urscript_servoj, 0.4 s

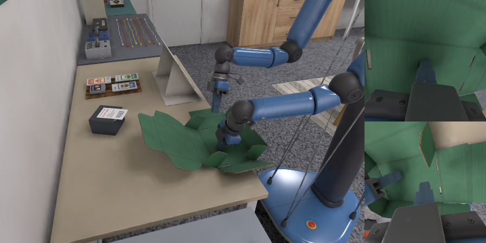R joints -3 12 89 18 -87 6, 556 -117 901, 23 33 -92, 2 -94 -33, 0. L joints -15 23 58 18 -69 12, 577 18 816, 14 -33 -93, 1 -94 34, 0. Torso joints 762. Base. Camera 902 725 1492, -19 -79 -58, -97 25 -1
servoj([-0.0590, 0.2070, 1.5567, 0.3218, -1.5101, 0.1010]) # right
rq_move(255) # right
servoj([-0.2561, 0.4054, 1.0123, 0.3142, -1.2082, 0.2057]) # left
rq_move(255) # left
set_torso([0.762])
set_base([0.000, 0.000, 0.0000])

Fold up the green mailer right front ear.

servoj([0.0238, -0.0264, 1.8610, 0.2656, -1.6327, 0.0289]) # right
servoj([-0.2583, 0.4152, 0.9567, 0.3088, -1.1631, 0.1963]) # left
rq_move(254) # left
set_torso([0.761])
set_base([0.000, 0.000, 0.0005])
